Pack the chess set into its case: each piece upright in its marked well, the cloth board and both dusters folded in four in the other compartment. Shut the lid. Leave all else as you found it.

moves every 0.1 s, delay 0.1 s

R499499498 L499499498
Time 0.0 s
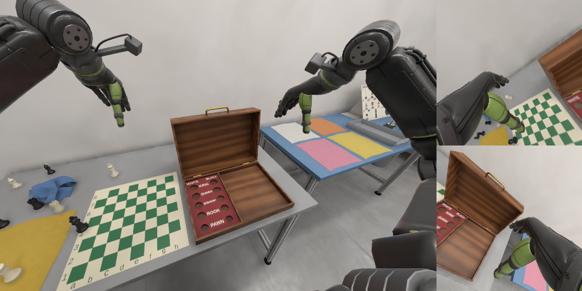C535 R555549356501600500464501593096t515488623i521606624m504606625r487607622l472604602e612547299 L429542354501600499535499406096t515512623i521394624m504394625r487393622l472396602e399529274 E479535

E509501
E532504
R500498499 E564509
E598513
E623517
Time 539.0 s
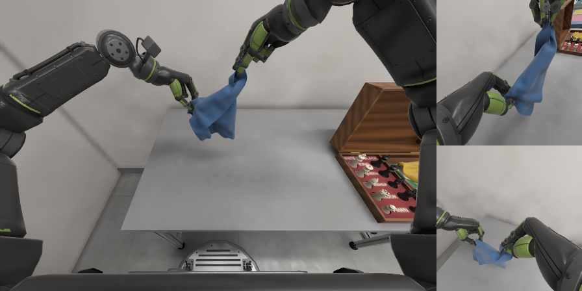C549 R511534348451587497495500600000t512540625i524545624m505550626r490543556l478542551e597534301 L478567352535591477444501417000t517456622i524444625m505446624r490457556l478458551e391545296 E500549

R498494498
hold
R501499499
hold
hold
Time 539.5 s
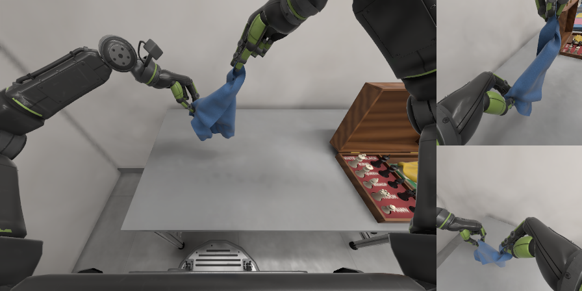C549 R510533347453588497494500600000t512540625i524545624m505550626r490543556l478542551e595533302 L478568352536590477445500416000t517456622i524444625m505446624r490457556l478458551e391546296 E500549

hold
Lt501485493i497512495m500508496r499500501l500500501
L499499499t500495498i498506498m500503499r500501504l501501504
Lt499506502i499500500m501497501r500502508l501502506
Lt498509502i500498500m501496501r500501505l501502506
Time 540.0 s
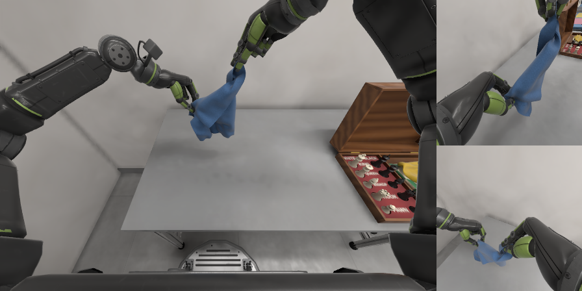C549 R510533347453588497494500600000t512540625i524545624m505550626r490543556l478542551e595533302 L478568352536590477445501416000t516457623i523443625m506445625r490459561l479460555e390546296 E500549

Lt498509502m501496501
Lr500500502l500501502
Lt500510500i500491500m500491500l500500502
L499499499t500505500i500494500m500495500r500500502
L495499498499499498500t500510500i500489500m500490500
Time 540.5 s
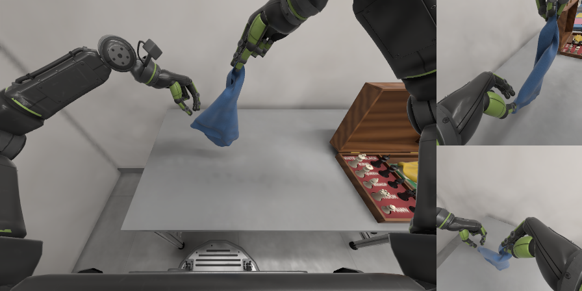C549 R510533347453588497494500600000t512540625i524545624m505550626r490543556l478542551e595533302 L478568352536590477445501416020t515471624i523436625m507435625r490459565l479461560e390546296 E500549

L488499498497497496500t500504500i500495500m500496500r500501501
L482499497496494494500t500508500i500492500m500492500
L478500497496492492500t500502500i500498500m500498500
L477500496496492490500t500507500i500494500m500494500
L476500496495492490500t500501500i500499500m500499500
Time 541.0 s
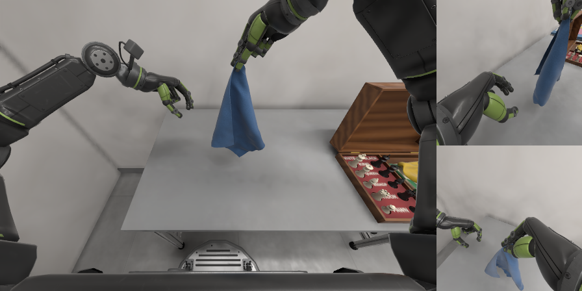C549 R510533347452588497494500600000t512540625i524545624m505550626r490543556l478542551e596533302 L469568351550583476455501411037t515479624i524427625m507427626r490460566l479461560e383550288 E500549

L479500497495493492500t500505500i500495500m500495500
L484500498497494494500i500497500
L492499498498497496500
L498499498499499499500
hold
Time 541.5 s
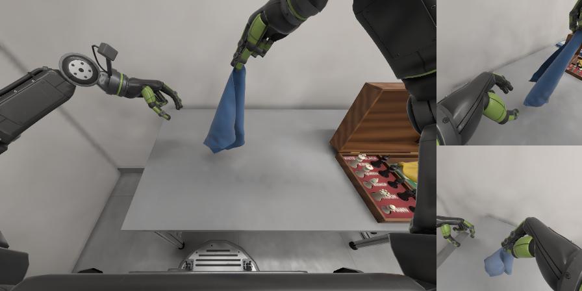C549 R510533347453588497494500600000t512540625i524545624m505550626r490543556l478542551e596533302 L462568351560576476463500407046t514483624i524423625m507422626r490460566l479461560e378552282 E500549

hold
hold
hold
hold
L502498499
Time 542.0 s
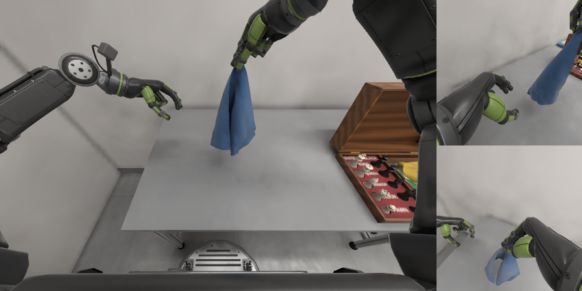C549 R510533347453588497494500600000t512540625i524545624m505550626r490543556l478542551e596533302 L462568351560577476463500407046t514484624i524423625m507422626r490460566l479461560e378552282 E500549

hold
L501499499
hold
hold
hold
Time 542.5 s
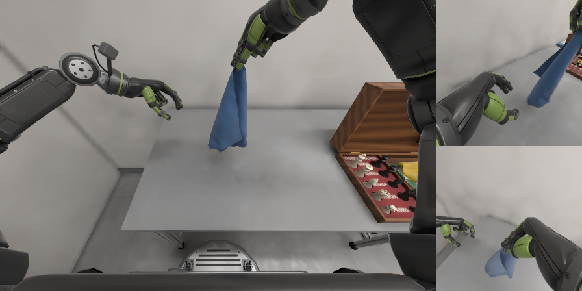C549 R510533347453588497494500600000t512540625i524545624m505550626r490543556l478542551e596533302 L462568351559577476463500407046t514484624i524423625m507422626r490460566l479461560e378552282 E500549

hold
hold
hold
hold
hold
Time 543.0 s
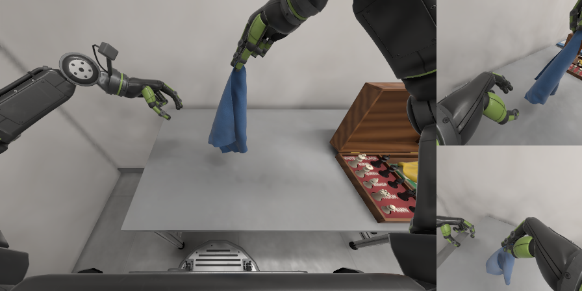C549 R510533347453588497494500600000t512540625i524545624m505550626r490543556l478542551e596533302 L462568351559577476463500407046t514484624i524423625m507422626r490460566l479461560e378552282 E500549

hold
hold
hold
hold
hold
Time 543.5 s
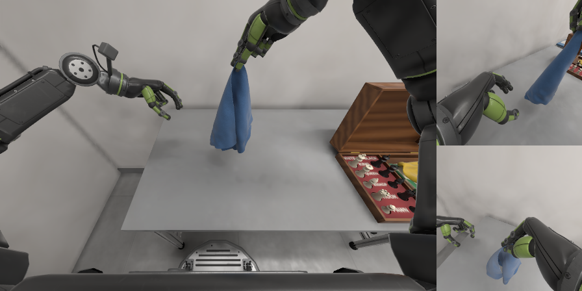C549 R510533347453588497494500600000t512540625i524545624m505550626r490543556l478542551e596533302 L462568351559577476463500407046t514484624i524423625m507422626r490460566l479461560e378552282 E500549

hold
hold
hold
hold
hold
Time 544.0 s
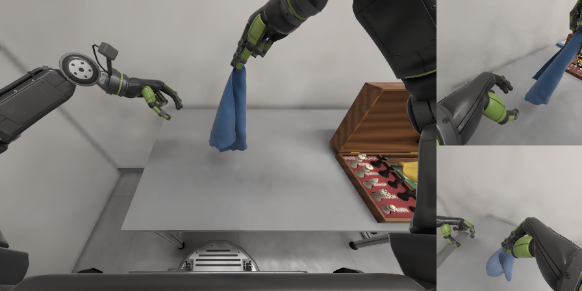C549 R510533347453588497494500600000t512540625i524545624m505550626r490543556l478542551e596533302 L462568351559577476463500407046t514484624i524423625m507422626r490460566l479461560e378552282 E500549

hold
hold
hold
hold
hold
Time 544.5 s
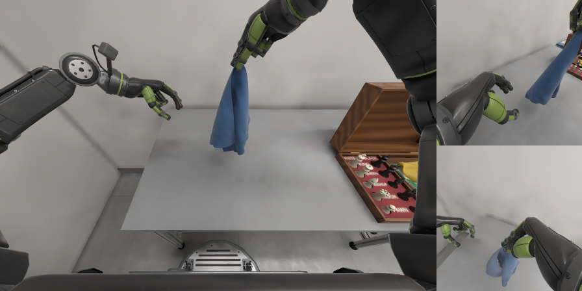C549 R510533347453588497494500600000t512540625i524545624m505550626r490543556l478542551e596533302 L462568351559577476463500407046t514484624i524423625m507422626r490460566l479461560e378552282 E500549

hold
hold
hold
hold
hold
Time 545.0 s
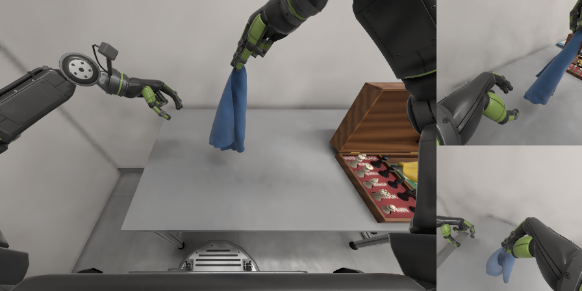C549 R510533347453588497494500600000t512540625i524545624m505550626r490543556l478542551e596533302 L462568351559577476463500407046t514484624i524423625m507422626r490460566l479461560e378552282 E500549

hold
hold
hold
hold
hold
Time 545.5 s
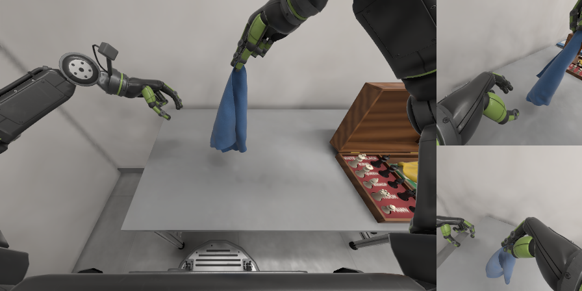C549 R510533347453588497494500600000t512540625i524545624m505550626r490543556l478542551e596533302 L462568351559577476463500407046t514484624i524423625m507422626r490460566l479461560e378552282 E500549

hold
hold
hold
hold
hold
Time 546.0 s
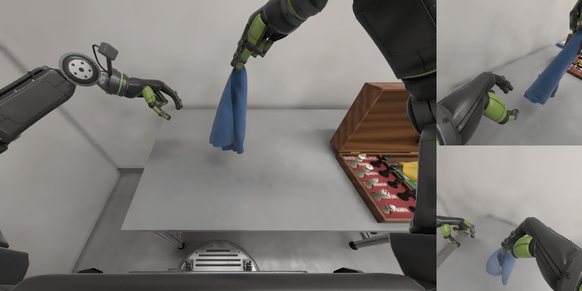C549 R510533347453588497494500600000t512540625i524545624m505550626r490543556l478542551e596533302 L462568351559577476463500407046t514484624i524423625m507422626r490460566l479461560e378552282 E500549

hold
hold
hold
hold
hold
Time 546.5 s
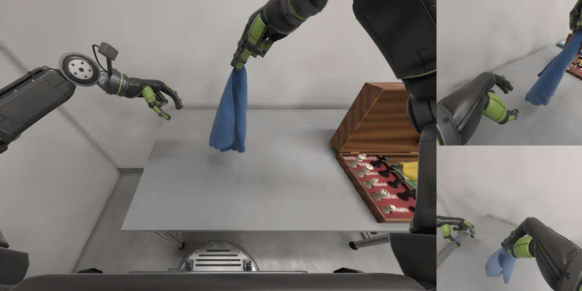C549 R510533347453588497494500600000t512540625i524545624m505550626r490543556l478542551e596533302 L462568351559577476463500407046t514484624i524423625m507422626r490460566l479461560e378552282 E500549

hold
hold
hold
hold
hold
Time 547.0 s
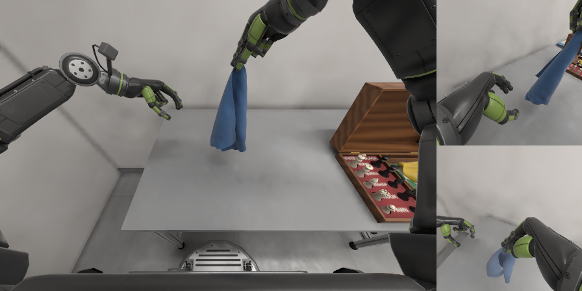C549 R510533347453588497494500600000t512540625i524545624m505550626r490543556l478542551e596533302 L462568351559577476463500407046t514484624i524423625m507422626r490460566l479461560e378552282 E500549

hold
hold
hold
hold
hold
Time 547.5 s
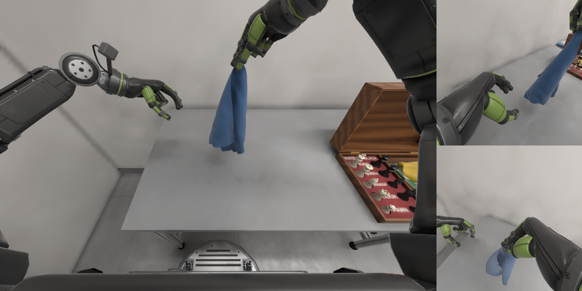C549 R510533347453588497494500600000t512540625i524545624m505550626r490543556l478542551e596533302 L462568351559577476463500407046t514484624i524423625m507422626r490460566l479461560e378552282 E500549

hold
hold
hold
hold
hold
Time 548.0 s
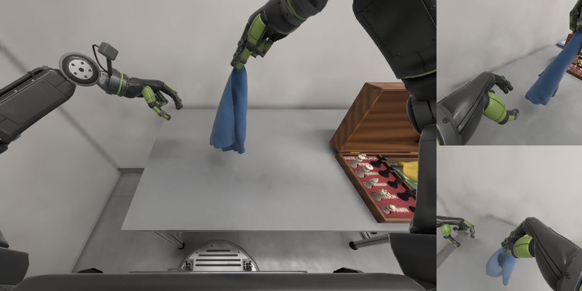C549 R510533347453588497494500600000t512540625i524545624m505550626r490543556l478542551e596533302 L462568351559577476463500407046t514484624i524423625m507422626r490460566l479461560e378552282 E500549

hold
hold
hold
hold
hold
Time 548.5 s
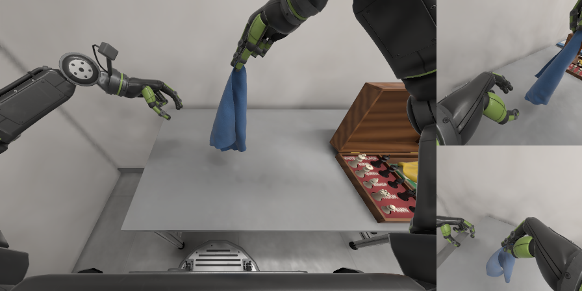C549 R510533347453588497494500600000t512540625i524545624m505550626r490543556l478542551e596533302 L462568351559577476463500407046t514484624i524423625m507422626r490460566l479461560e378552282 E500549

R501499499500497500500 L501500499500499499500
R501499499500495500500
R502499499500492500500 L501502500500498498500
R502499498500490499500 L502502500499497498500
R502499498501489499500 L502503500499497498500
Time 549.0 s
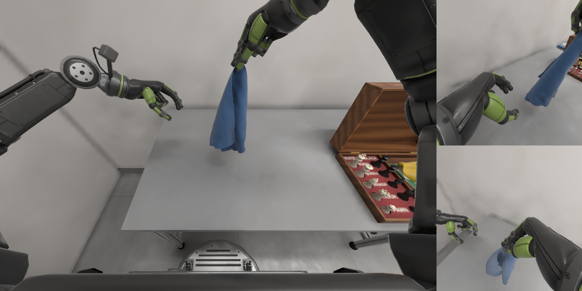C549 R511533347454588492483500599000t512540625i524545624m505550626r490543556l478542551e596534302 L462569351562575477466500406046t514484624i524423625m507422626r490460566l479461560e378553281 E500549

R501498498501489499500 L502503500500497498500
R502499499501489499500 L501504500500497498500
R502499498500489499500 L501503500499497498500
R502499498500489499500 L501503500499497498500
R501499498501489499500 L502503500500497498500t501500500i500501500m500501500
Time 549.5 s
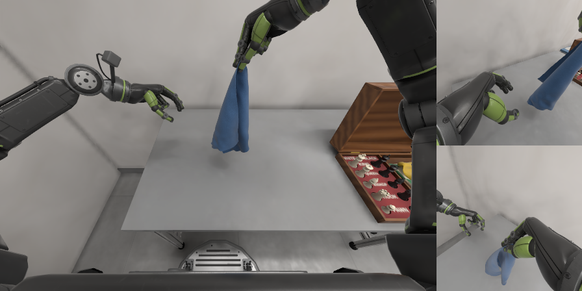C549 R511533346458589484463500593000t512540625i524545624m505550626r490543556l478542551e595536303 L463571352566572480471500404046t514484624i524423625m507422626r490460566l479461560e377554280 E500549

R501499498501489499500 L502503500500497498500
R501499498501489499500 L502503499499497498500
R501499498500488499500 L501503500499497498500
R502499498500489499500 L501503500500497498500t500499500
R502499499501489499500 L502503500500497498500
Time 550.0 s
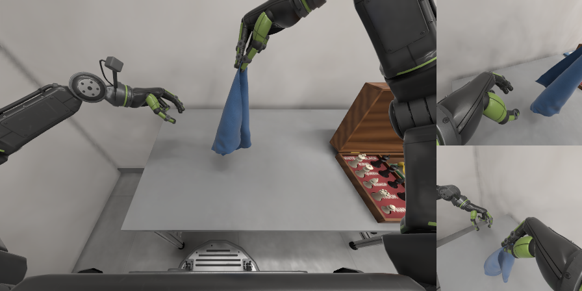C549 R512533346464590476444500583000t512540625i524545624m505551626r490543556l478542551e593538305 L464573352570570483476500403045t515483624i524423625m507423626r490460566l479461560e376555279 E500549

R501499498501489499500 L502503500500497498500
R501499498501489499500 L502503500499497498500
R502499498501489499500e494497503 L501503500499497498500
R502499498500489499500 L502502500500497498500
R501498498501489499500 L503502499500497497500
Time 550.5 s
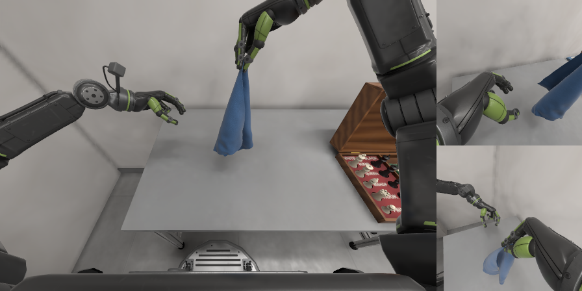C549 R513533345471591471429500570000t512540625i524545624m505551626r490543556l478542551e590537306 L465575353573567486482500402045t515483624i524423625m507423626r490460566l479461560e376556278 E500549

R501499497501489499500 L503502499500498497500e498498497
R501499497501489499500 L503503499500497498500t500499500i500501500m500501500e500498500
R502499498501489500500 L504502500500497498500
R502499498501489500500 L504503499500497498500
R501498498501489500500 L504501499500497498500
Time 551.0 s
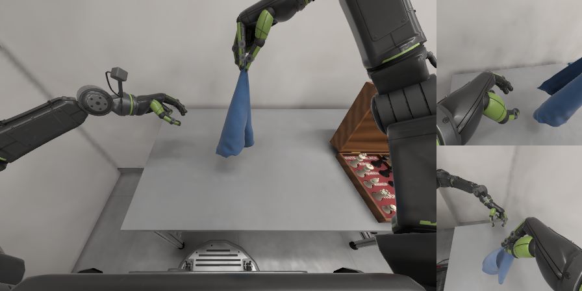C549 R514532345478592467416499554000t512540625i524544624m505551626r490543556l478542551e585537308 L466576353577563490487501401043t515482624i524424625m507424626r490460566l479461560e375556277 E500549

R501499497501488499500 L504503499500497498500
R502499497501489499500 L503503499500497498500
R501499498501489500500 L503503499500497498500
R501499498501489500500 L504502499500497498500
R501499497501489499500 L504502499500497498500
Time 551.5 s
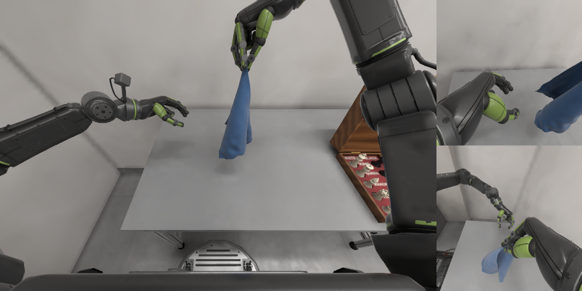C549 R514532344486593465406499535000t512540625i524544624m505551626r490543556l478542551e580536310 L468579354580560494492501400043t515482624i524424625m507424626r490460566l479461560e375557276 E500549

R502499497501489499500 L504502500500497498500
R502499497501489500500 L504502500500497498500
R502499498501489500500 L504502499500497498500
R501499498501489499500e489493502 L504503499500497498500t500499500i500501500m500501500
R501499497501488499500e492489500 L504503499500497497500
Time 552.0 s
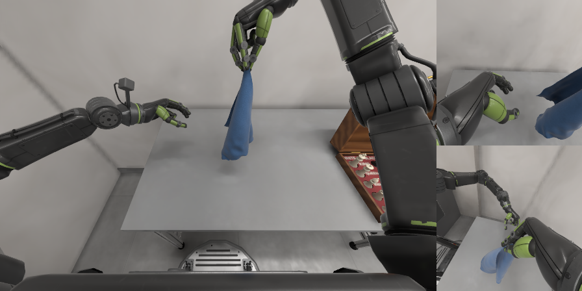C549 R515533343495593465401500515000t512540625i524545624m505551626r490543556l478542551e575534312 L469581354582557499498500400043t515482624i524424625m507424625r490460566l479461560e375558276 E500549

R502499497501489500500 L504502499500498497500
R502499498501491500500 L503502499500498498500
R501499498501494500500 L503501499500498499500
R501499498501497500500
hold
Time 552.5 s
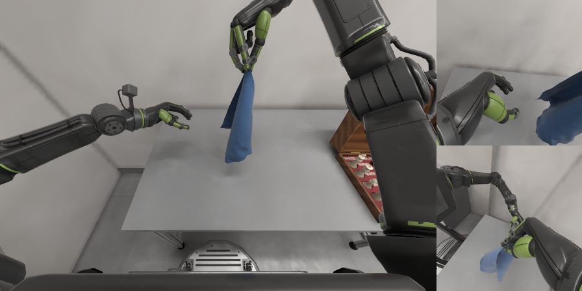C549 R515533343500594466400500501000t512540625i524545624m505551626r490543556l478542551e572532312 L471582354584554502502500400041t515481624i524425625m507425625r490460566l479461560e375559276 E500549

hold
hold
hold
R502499498
hold
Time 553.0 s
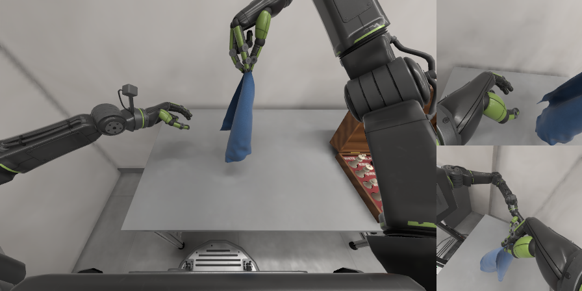C549 R515533343500594466400500501000t512540625i524545624m505551626r490543556l478542551e572532312 L471582354584554502502500400041t515481624i524425625m507425625r490460566l479461560e375559276 E500549

hold
hold
hold
hold
hold
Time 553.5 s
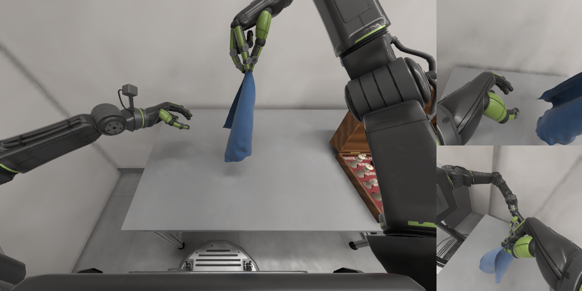C549 R515533343500594466400500501000t512540625i524545624m505551626r490543556l478542551e572532312 L471582354584554502502500400041t515481624i524425625m507425625r490460566l479461560e375559276 E500549

hold
hold
hold
hold
hold
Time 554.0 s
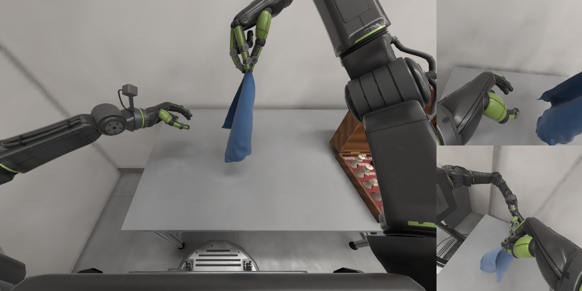C549 R515533343500594466400500501000t512540625i524545624m505551626r490543556l478542551e572532312 L471582354584554502502500400041t515481624i524425625m507425625r490460566l479461560e375559276 E500549

hold
hold
hold
hold
hold
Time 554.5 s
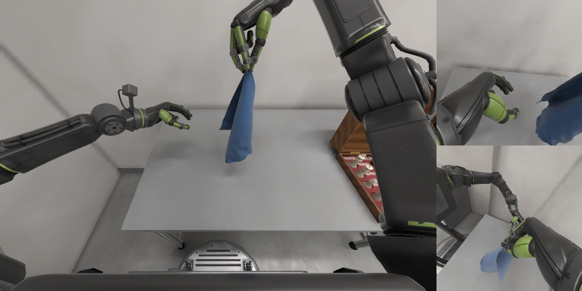C549 R515533343500594466400500501000t512540625i524545624m505551626r490543556l478542551e572532312 L471582354584554502502500400041t515481624i524425625m507425625r490460566l479461560e375559276 E500549

hold
hold
hold
hold
hold
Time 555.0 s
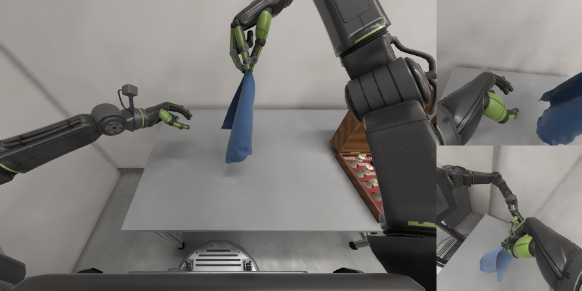C549 R515533343500594466400500501000t512540625i524545624m505551626r490543556l478542551e572532312 L471582354584554502502500400041t515481624i524425625m507425625r490460566l479461560e375559276 E500549

hold
hold
hold
hold
hold
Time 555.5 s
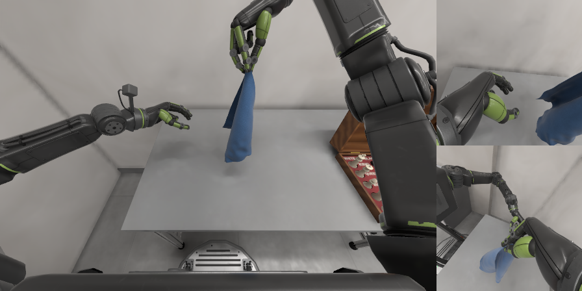C549 R515533343500594466400500501000t512540625i524545624m505551626r490543556l478542551e572532312 L471582354584554502502500400041t515481624i524425625m507425625r490460566l479461560e375559276 E500549

hold
hold
hold
hold
hold
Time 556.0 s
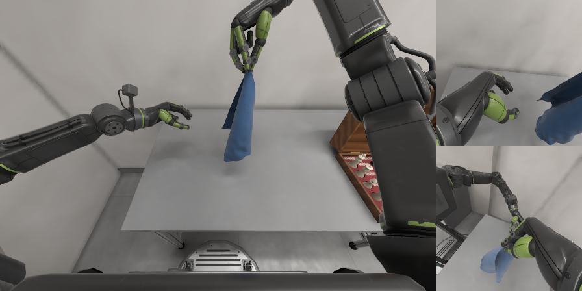C549 R515533343500594466400500501000t512540625i524545624m505551626r490543556l478542551e572532312 L471582354584554502502500400041t515481624i524425625m507425625r490460566l479461560e375559276 E500549

hold
hold
hold
hold
hold
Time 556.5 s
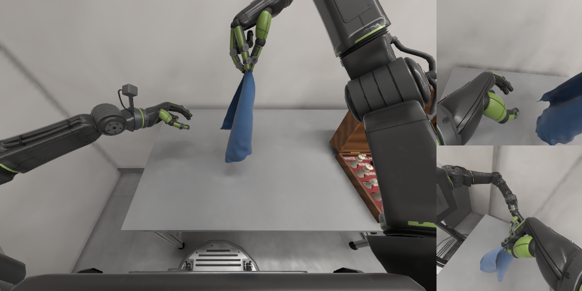C549 R515533343500594466400500501000t512540625i524545624m505551626r490543556l478542551e572532312 L471582354584554502502500400041t515481624i524425625m507425625r490460566l479461560e375559276 E500549

hold
hold
hold
L508499499500499499500
L515500499500499498500
L523501500500498496500
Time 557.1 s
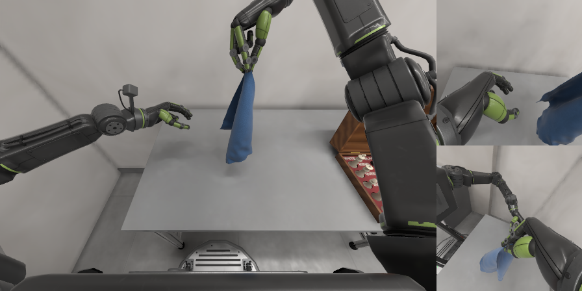C549 R515533343500594466400500501000t512540625i524545624m505551626r490543556l478542551e572532312 L473582354585553502502500400041t515481624i524425625m507425625r490460566l479461560e376560278 E500549

L528501500500497495500
L531501499501497494500
L532501499501497494500
L532501499500497494500
L530501500500497495500
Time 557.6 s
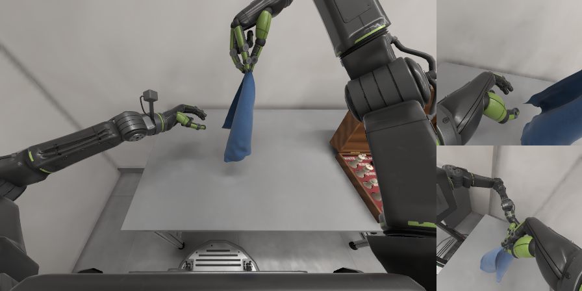C549 R515533343500594466400500501000t512540625i524545624m505551626r490543556l478542551e572532312 L488583355589545506507500400041t515481624i524425625m507425625r490460566l479461560e384571286 E500549

L525503500501498497500
L519505500t500499500i500501500m500501500e514512510
L515506500e511508508
L515506500e512508508
L515505500i500501500m500501500
